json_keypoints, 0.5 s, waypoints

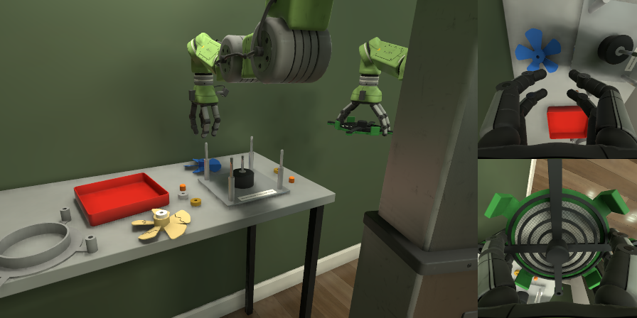R 556 -224 970, 0 0 -100, -76 -65 0, 126, tips 18 -81 142, 18 81 142, -18 82 142, -18 -81 141. L 569 322 969, -1 0 -100, -91 -42 1, 34, tips 19 25 146, 18 -25 146, -18 -25 146, -18 25 146. Base. Camera -398 371 1205, 93 -16 -32, -16 -99 2
{"right": {"points": [555.9, -224.2, 1089.5, 611.6, -176.6, 969.6, 500.7, -271.7, 969.4], "thumb": [18.1, -80.6, 142.1], "index": [18.4, 81.4, 142.1], "middle": [-18.4, 81.9, 141.7], "ring": [-18.4, -81.5, 141.3]}, "left": {"points": [570.2, 322.1, 1088.7, 544.4, 310.5, 969.1, 593.1, 333.1, 968.4], "thumb": [18.9, 24.9, 146.0], "index": [18.4, -24.8, 146.2], "middle": [-18.4, -24.9, 146.3], "ring": [-18.4, 24.9, 146.4]}, "base": [0.0, 0.0, 0.000]}

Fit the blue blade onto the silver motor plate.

{"right": {"points": [555.7, -224.6, 1089.9, 611.3, -176.7, 970.1, 500.4, -271.9, 969.8], "thumb": [16.9, -61.6, 148.2], "index": [19.4, 55.3, 150.1], "middle": [-17.4, 57.8, 149.7], "ring": [-17.4, -59.5, 148.3]}, "left": {"points": [624.8, 326.2, 1011.2, 600.5, 315.0, 891.1, 649.3, 337.6, 891.2], "index": [18.4, -24.9, 146.1], "middle": [-18.4, -25.0, 146.2], "ring": [-18.4, 25.5, 146.3]}, "base": [0.0, -0.1, 0.000]}
